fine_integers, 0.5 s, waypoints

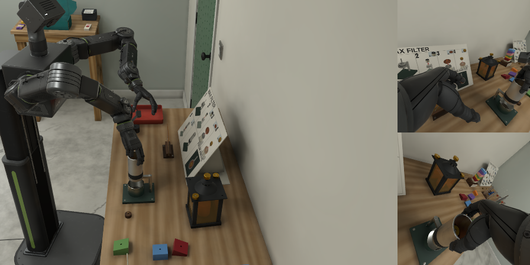R 482 -221 194, -1 0 -100, 66 -75 -1, 59, tips 12 3 105, 20 74 106, 5 74 106, -9 36 47, -18 35 43. L 460 32 252, 0 -71 -70, -100 -1 0, 72, tips 13 3 105, 18 -81 106, 3 -82 106, -11 -82 102, -24 -82 89. Base. Camera 762 -1342 1096, -3 83 -56, 99 9 7
48177,-22130,19446,-29387,-11026,128,5859,1235,301,10468,2012,7410,10565,464,7431,10582,-864,3621,4698,-1841,3544,4261,46023,3201,25207,17611,-17484,7341,7169,1292,291,10475,1752,-8121,10555,328,-8157,10572,-1086,-8234,10200,-2354,-8235,8872,0,0,0

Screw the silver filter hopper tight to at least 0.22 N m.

47963,-22198,19320,-17192,-26162,215,6412,1235,101,10467,2009,7717,10559,469,7747,10574,-855,3427,5360,-1730,3221,4830,46014,2971,25210,17627,-17495,7329,7237,1279,292,10472,1749,-8136,10552,331,-8173,10572,-1091,-8250,10198,-2342,-8261,8911,-11,6,1
